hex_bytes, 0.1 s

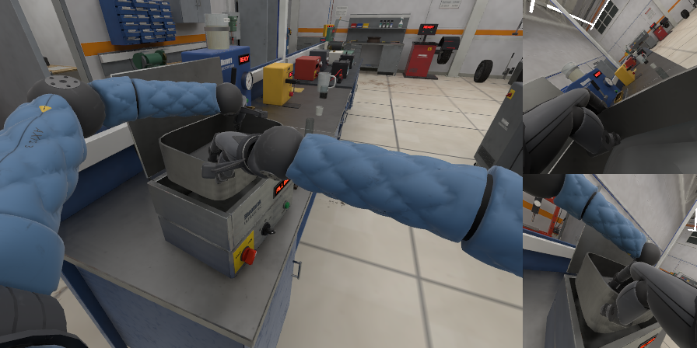R -90 268 430, -37 87 32, -29 -44 85, 11, tips 17 33 123, 25 63 124, 6 57 125, -13 55 121. L -74 277 751, -9 88 47, -6 47 -88, 12, tips 17 -27 123, 24 -56 123, 6 -57 125, -13 -53 121. Head 36 32. Camera 566, 0 54 84, 100 0 0

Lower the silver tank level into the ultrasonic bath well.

7E87DB83E806801810FFF800800800800800800800800800800800800813817842800800800FFF800800800800800800800800800800800800800800
